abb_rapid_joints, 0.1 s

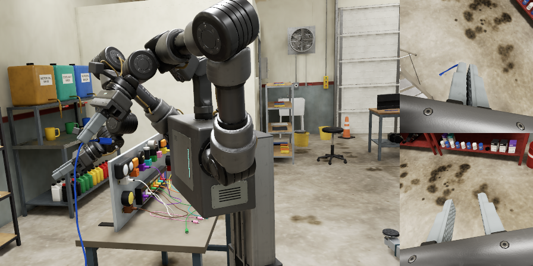R joints 142 -2 -131 141 -70 -37 49, 531 -137 1272, 88 0 -48, 0 -100 0, 33. L joints 167 34 -111 132 -81 20 14, 434 275 1453, 68 19 -71, 26 -96 0, 3. Torso joints 857. Base. Camera 439 1086 1584, -32 -93 -17, -94 33 -5
T_ROB_R: MoveAbsJ [141.6,-1.7,-130.8,140.8,-70.3,-37.1,49.5], vmax, fine, tool0;
T_ROB_R: g_MoveTo 33.2;
T_ROB_L: MoveAbsJ [167.0,33.7,-111.4,132.3,-81.4,19.5,13.9], vmax, fine, tool0;
T_ROB_L: g_MoveTo 3.1;
Set_torso [857.0];
Set_base [0.0,0.0,0.0];

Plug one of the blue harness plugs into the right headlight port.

T_ROB_R: MoveAbsJ [141.6,-1.4,-131.0,141.1,-70.3,-37.5,49.6], vmax, fine, tool0;
T_ROB_L: MoveAbsJ [167.0,33.3,-111.3,132.2,-81.3,19.7,14.2], vmax, fine, tool0;
T_ROB_L: g_MoveTo 4.2;
Set_base [-54.1,-3.1,7.0];
